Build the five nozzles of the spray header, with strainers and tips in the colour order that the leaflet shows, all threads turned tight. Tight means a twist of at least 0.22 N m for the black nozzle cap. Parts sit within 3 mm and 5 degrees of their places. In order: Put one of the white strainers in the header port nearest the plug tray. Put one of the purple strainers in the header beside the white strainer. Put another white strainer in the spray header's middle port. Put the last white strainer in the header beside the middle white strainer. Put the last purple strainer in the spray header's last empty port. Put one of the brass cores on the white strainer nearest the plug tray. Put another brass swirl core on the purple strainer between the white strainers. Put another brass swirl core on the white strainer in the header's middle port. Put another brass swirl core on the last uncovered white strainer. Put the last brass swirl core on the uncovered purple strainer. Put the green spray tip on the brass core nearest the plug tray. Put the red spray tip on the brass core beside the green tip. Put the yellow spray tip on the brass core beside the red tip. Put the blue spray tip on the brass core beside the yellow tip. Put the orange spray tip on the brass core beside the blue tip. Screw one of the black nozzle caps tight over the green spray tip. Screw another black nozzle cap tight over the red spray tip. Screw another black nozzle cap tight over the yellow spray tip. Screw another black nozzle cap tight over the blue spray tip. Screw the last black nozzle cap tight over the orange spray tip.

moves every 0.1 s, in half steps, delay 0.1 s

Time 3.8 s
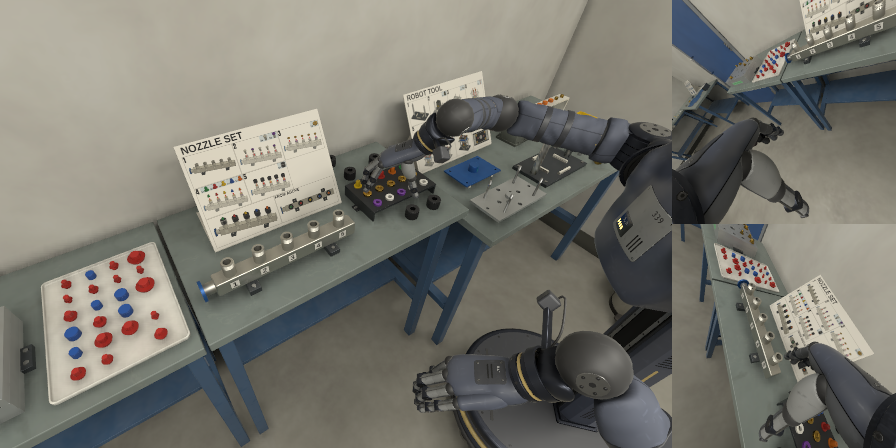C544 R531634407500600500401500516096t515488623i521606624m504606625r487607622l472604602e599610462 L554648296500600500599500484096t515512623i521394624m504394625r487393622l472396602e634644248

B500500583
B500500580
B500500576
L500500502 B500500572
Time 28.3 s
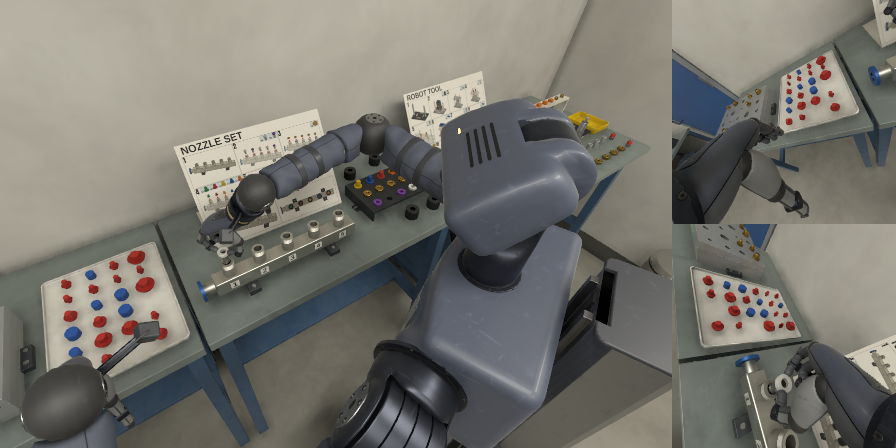C544 R435658385500600500403500525012t517528606i518565608m506545565r490541558l479541552e521606433 L409648302500600500583500444096t515512623i521394624m504394625r487393622l472396602e458644228

R500518500
R500522500
R500522500
R500520500
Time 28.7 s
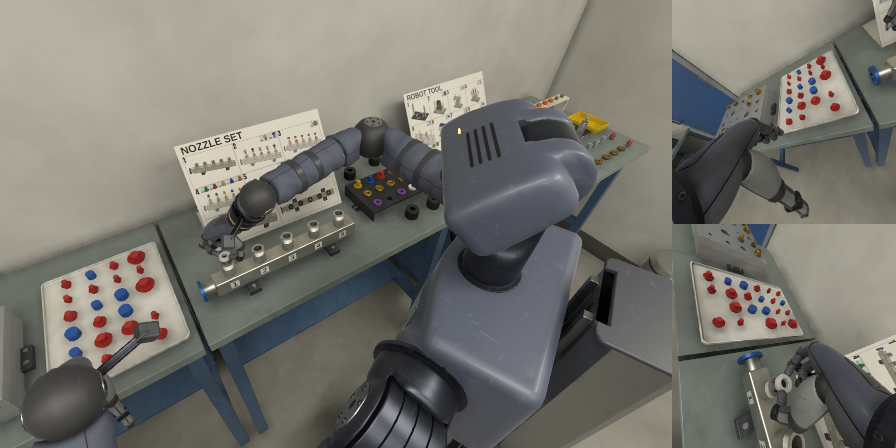C544 R435662385500600500403500525012t517528606i518565608m506545565r490541558l479541552e521609433 L409648302500600500583500444096t515512623i521394624m504394625r487393622l472396602e458644228

R502516500
R502512500
R500508500
hold
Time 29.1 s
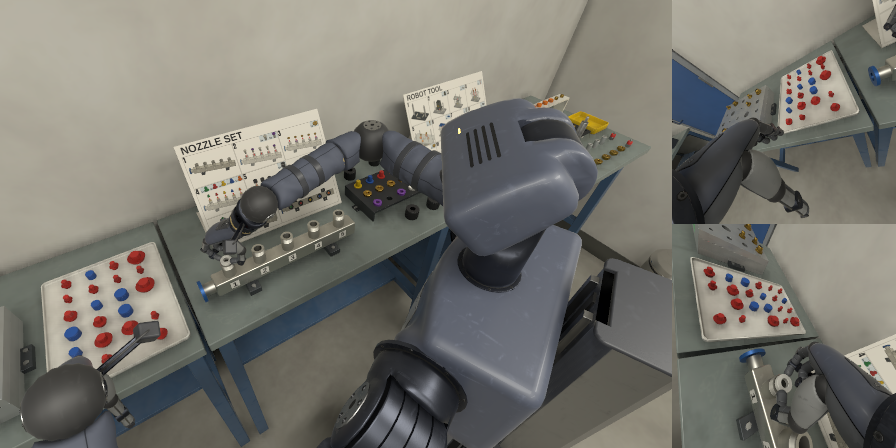C544 R435665385500600500403500525012t517528606i518565608m506545565r490541558l479541552e521610433 L409648302500600500583500444096t515512623i521394624m504394625r487393622l472396602e458644228

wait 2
R500502502500502498500t500501499i500498499
Rt500501500i500499500
R500500500t500498500i500502500
Rt500497500i500503500
